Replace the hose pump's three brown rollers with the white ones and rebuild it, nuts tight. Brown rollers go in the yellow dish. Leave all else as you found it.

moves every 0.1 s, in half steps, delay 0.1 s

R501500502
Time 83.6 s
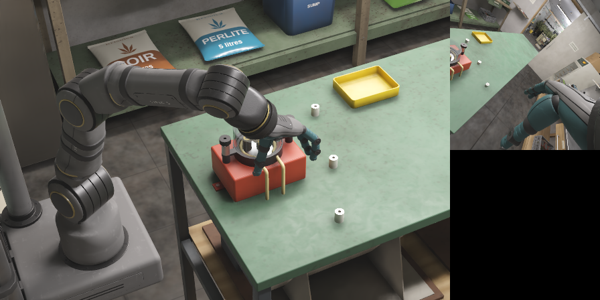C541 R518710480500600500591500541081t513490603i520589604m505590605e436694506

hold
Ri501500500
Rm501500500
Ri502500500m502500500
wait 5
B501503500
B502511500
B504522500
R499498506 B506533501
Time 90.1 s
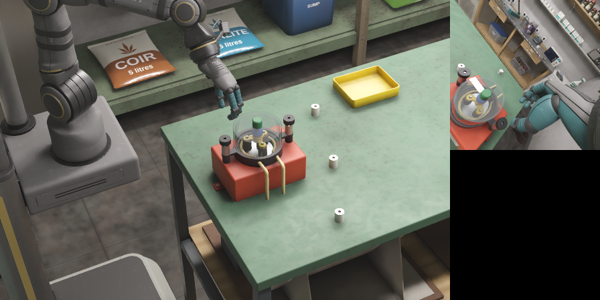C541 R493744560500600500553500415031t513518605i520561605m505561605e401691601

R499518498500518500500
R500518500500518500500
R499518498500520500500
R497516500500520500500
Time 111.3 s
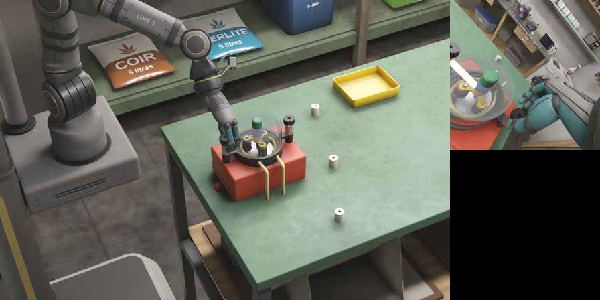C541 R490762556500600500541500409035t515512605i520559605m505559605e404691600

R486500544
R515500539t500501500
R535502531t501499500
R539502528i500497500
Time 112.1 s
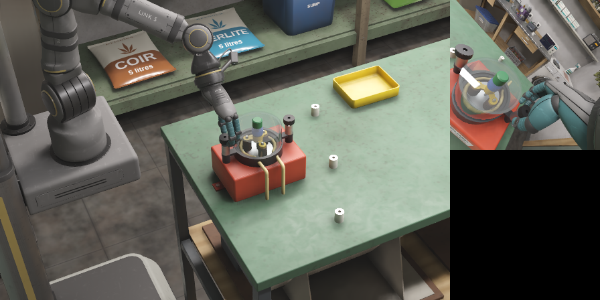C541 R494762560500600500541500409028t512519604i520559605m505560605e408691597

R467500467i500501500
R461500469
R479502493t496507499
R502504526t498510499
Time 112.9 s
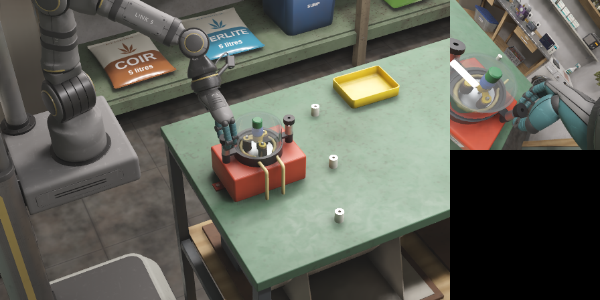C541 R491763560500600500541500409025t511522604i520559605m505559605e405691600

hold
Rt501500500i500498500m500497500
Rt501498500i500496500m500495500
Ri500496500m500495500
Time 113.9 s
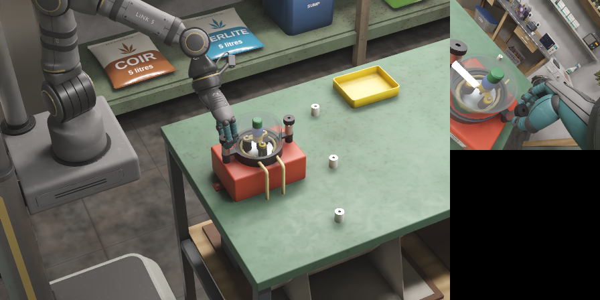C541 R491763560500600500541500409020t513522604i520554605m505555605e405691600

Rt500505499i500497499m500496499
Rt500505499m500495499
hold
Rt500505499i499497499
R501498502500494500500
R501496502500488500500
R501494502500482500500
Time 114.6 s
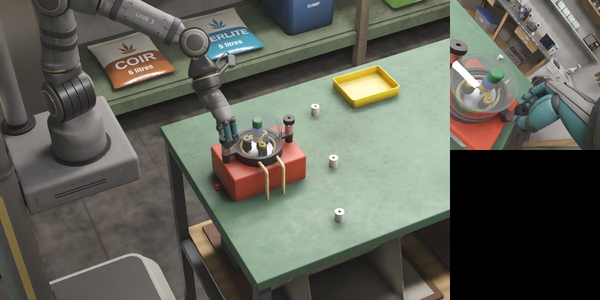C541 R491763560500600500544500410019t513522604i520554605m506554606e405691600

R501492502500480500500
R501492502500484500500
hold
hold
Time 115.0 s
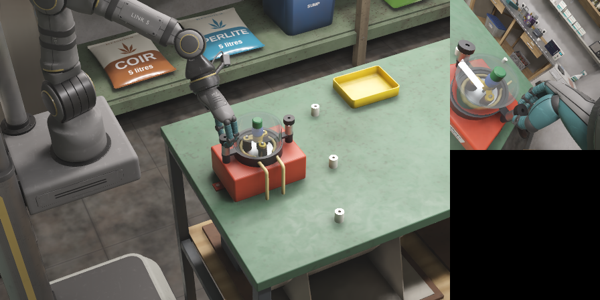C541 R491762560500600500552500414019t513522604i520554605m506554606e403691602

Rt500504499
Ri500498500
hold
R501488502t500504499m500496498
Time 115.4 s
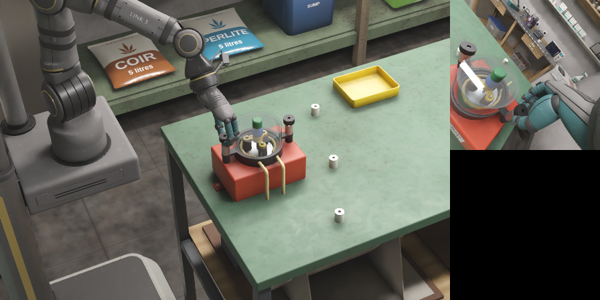C541 R491762560500600500552500415019t513522604i520554605m506554606e403691602

R501470502
R505454496
R509450488500504500500
R520464467
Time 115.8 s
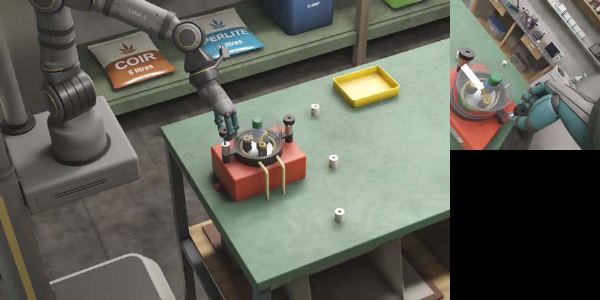C541 R491755559500600500551500414020t513521604i520553605m506553605e402691602

R537494443500506500500
R550526421500506500500
R559552406500508500500
R564568400
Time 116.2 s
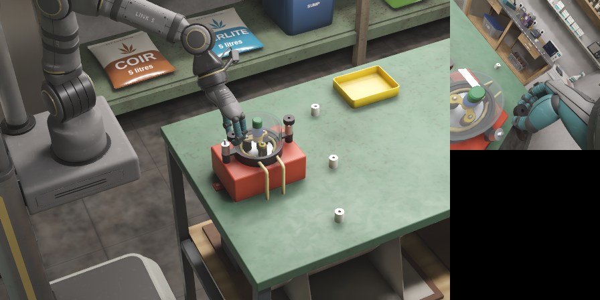C541 R498757549500600500549501413020t513521604i520553605m506553605e410692593

R564578400500506500500t501506499e578536399
R562586401500506500500e576546403
R562590404499506498500t501507499e576556408
R559596406499506498500m499496498
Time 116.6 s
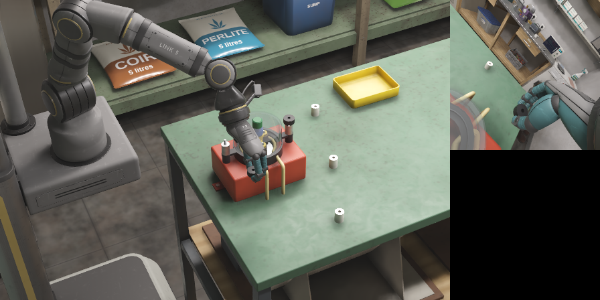C541 R508770533499600501546501411019t513522604i520553605m506553605e423698577

R557600413499506498500
R548598422497506500500
R539590439497506500500
R527576459
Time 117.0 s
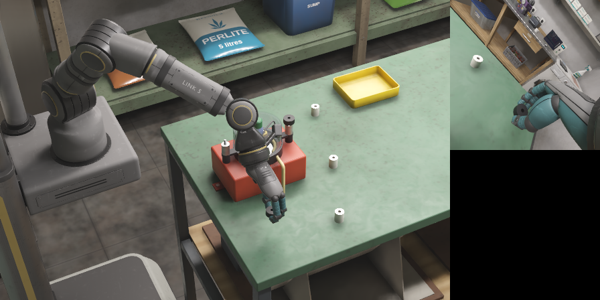C541 R516786520499600501542501409019t514522604i520553605m505553605e434709567

R516558478
R507540492
hold
R500508500
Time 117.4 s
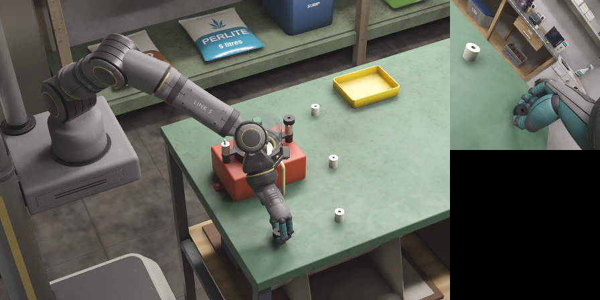C541 R518793517499600500542500409019t514522604i520553605m505553605e438713565

hold
hold
Rt500503499m500498499
Rt500501500i500500501m500499500
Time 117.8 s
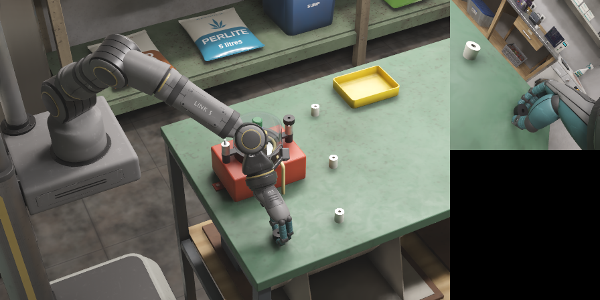C541 R518793517500600500542500409019t514522604i520553605m505553605e438713565

Rt500499500i500501500m500501500
Rt500498500i500502500m500502500
Rt500498500i500503500m500503500
Rt500497500i500504500m500503500
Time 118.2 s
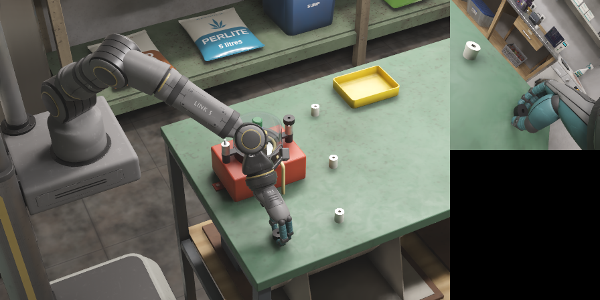C541 R518794517500600500542500409023t513520604i520554605m505556605e438713565

Rt500497500i500505500m500503500
Ri500506500
hold
hold
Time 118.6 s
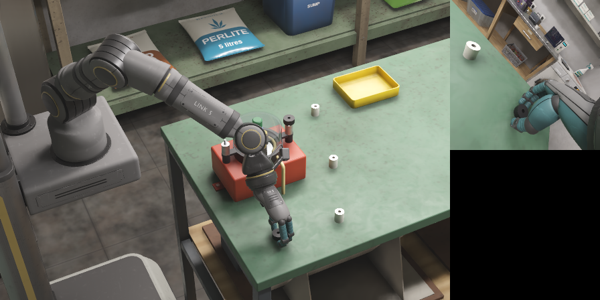C541 R518794517500600500542500409029t513517604i520560605m505558605e438713565

R501490502i500502500
R500470500
R496442508t500502500i500499500
R488420520t500507499i500496499m500498499
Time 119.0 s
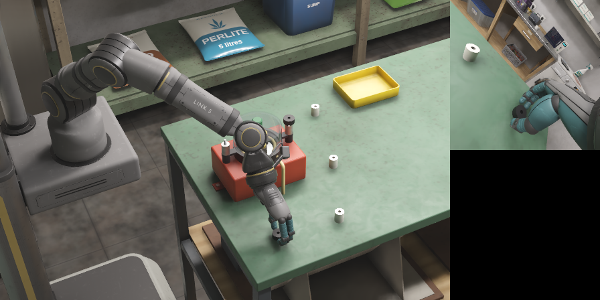C541 R518790517500600500542500409030t513517604i520561605m505558605e437712566

R475406542t499501500i500499500m501500500e454448528
R460402566t500504500i500498500m500498500
R448402586t500500501m500501501
R439408598t500503500i500499500m500499500
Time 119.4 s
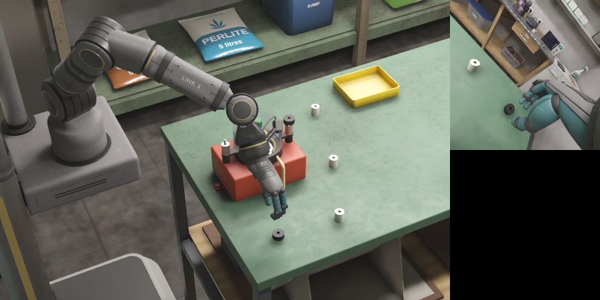C541 R512775526500600500542500409024t513521604i520558605m505557605e428703572

R434416604t500499500m500501500
R431422610
R429430614
R428440616
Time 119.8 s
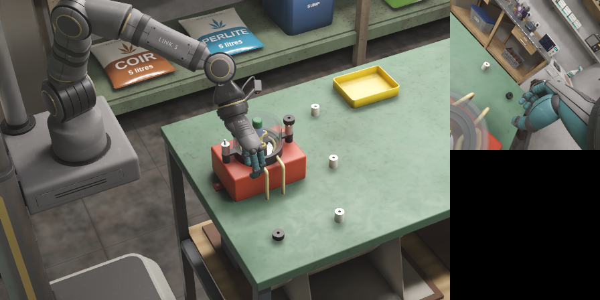C541 R502762543500600499542499409025t513521604i520558605m505558605e416693587

R434460607
R444486591
R461518563
R478548537
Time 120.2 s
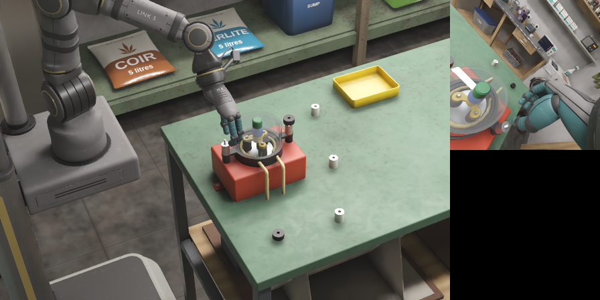C541 R492758558500600499542499409025t513520604i520558605m505558605e405691599

R492564516
R499564506
R501550502502500499500
hold
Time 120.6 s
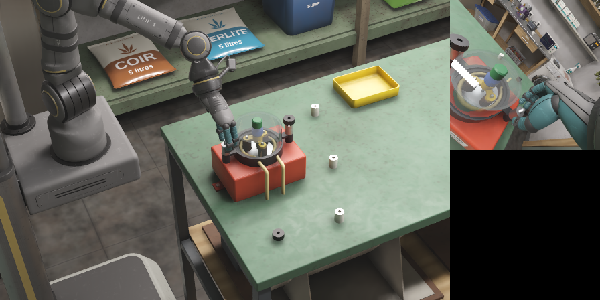C541 R491767560500600500542500409025t513520604i520558605m505558605e406691598

hold
hold
R502502499t500505500i500496500m500496500
hold
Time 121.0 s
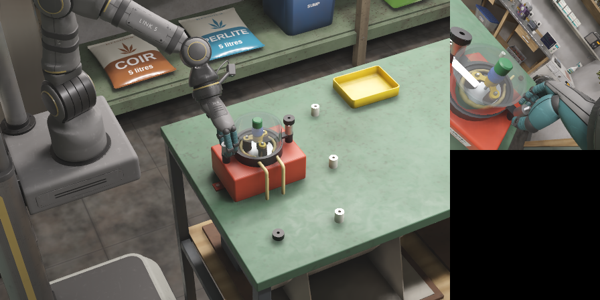C541 R491769560500600500542500409024t513521604i520557605m505557605e407691598

Rt500505500i500496500m500496500
Rt500504500i500496500m500495500
Rt500504500i500496500
Rt500504500i500495500m500495500
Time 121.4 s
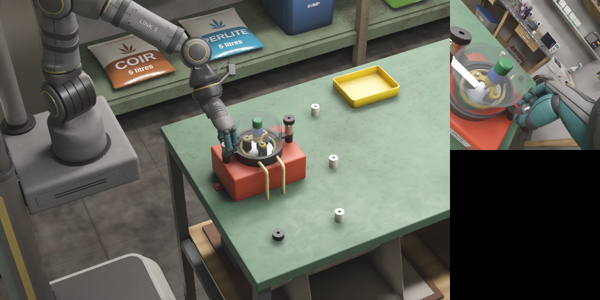C541 R491769560500600500541500409013t513526605i520552605m505552605e407691598

Rt500499500i500495500m500501500
Rt500503499i500499500m500499499
Rt500509497i499499499m500497498
Rt501512497i499498499m500494498
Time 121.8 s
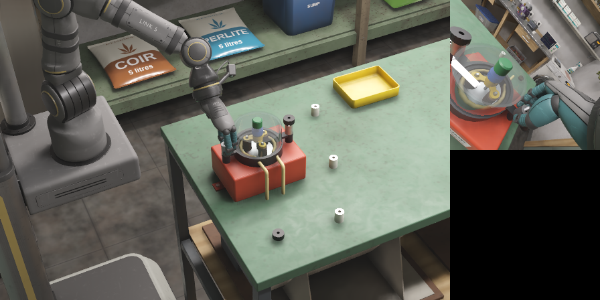C541 R491769560500600500541500409012t513527604i520550605m505552605e407691598

Rt500509498m500496499
Rm500495499
Ri500497499m500495498
R500500500
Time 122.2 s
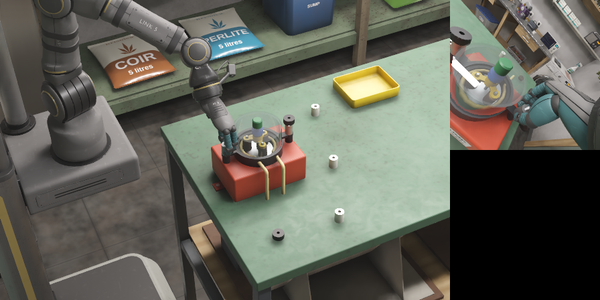C541 R491769560500600500541500409011t513528605i520550605m505552606e407691598

hold
Rt500509497
R500496500i499497499
R502480499m499495498
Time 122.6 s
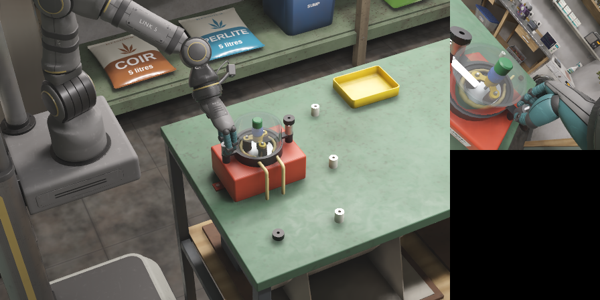C541 R491769560500600500542500409010t513528604i520550605m506552605e407691598

R502458499m499494498
R502432499t500509497
R503416498500498500500t500510497
R519420485500494500500
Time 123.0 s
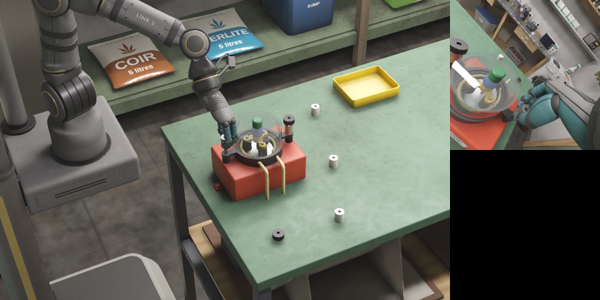C541 R491760560500600500542500409010t513528604i520550605m505552605e404691600

R538436468500488500500i499496499
R567472446500486503500i499496498m500494497
R585508427500486500500
R596540418500486500500e585526401
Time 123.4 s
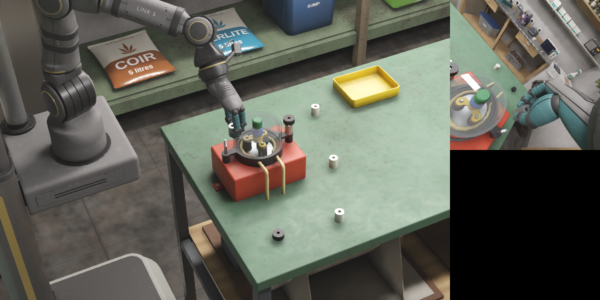C541 R501754551500600500548501412010t513528604i519550605m505551605e410691594

R599560416500488500500
R597572417499488498500
R596580418499488498500
R591588422499488498500
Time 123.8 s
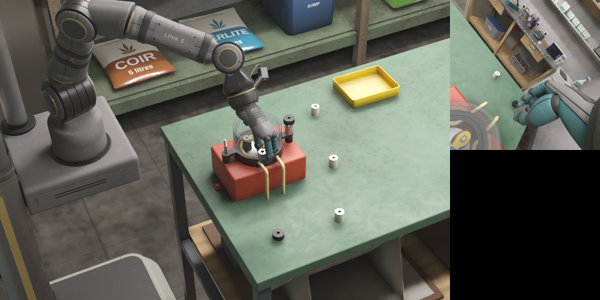C541 R515763539499600501553501415010t513528604i519550605m505551605e424698578

R589592426499488498500
R584598429499490498500
R578602434499488498500
R564600445499488498500
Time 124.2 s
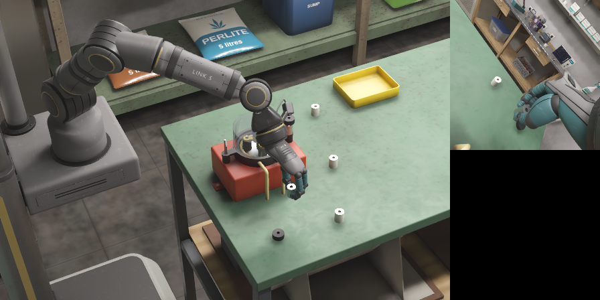C541 R530780526499600501559501419010t513528604i519550605m505551605e438712568

R549590459499488498500
R530572477
R517552489499494498500
R506530498
